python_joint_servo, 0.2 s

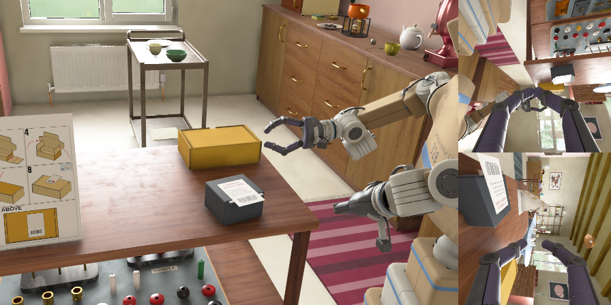R joints 51 35 -80 132 71 -59 5, 533 -164 981, 97 20 -10, 10 1 100, 24, tips 0 -20 146, 0 20 146. L joints 120 69 -100 121 -46 31 -7, 397 195 993, 16 -75 -64, 98 20 0, 0, tips 0 6 145, 0 -8 146. Torso joints 389. Base. Camera 664 987 1497, -2 -90 -44, -100 -1 6
right.servo_j([0.886, 0.608, -1.402, 2.308, 1.237, -1.022, 0.090])
right.gripper.move(0.024)
right.move_thumb(0.000, -0.020, 0.146)
right.move_index(0.000, 0.020, 0.146)
left.servo_j([2.094, 1.212, -1.739, 2.115, -0.800, 0.539, -0.116])
left.gripper.move(0.000)
left.move_thumb(0.000, 0.006, 0.145)
left.move_index(0.000, -0.008, 0.146)
torso.move(0.389)
base.move(0.000, 0.000, 0.000)

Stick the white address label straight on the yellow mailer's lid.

right.servo_j([0.757, 0.351, -1.335, 2.203, 1.376, -0.924, -0.199])
right.move_thumb(0.000, -0.021, 0.146)
left.servo_j([2.093, 1.213, -1.739, 2.116, -0.800, 0.539, -0.117])
left.move_thumb(0.000, 0.003, 0.144)
left.move_index(0.000, -0.004, 0.145)
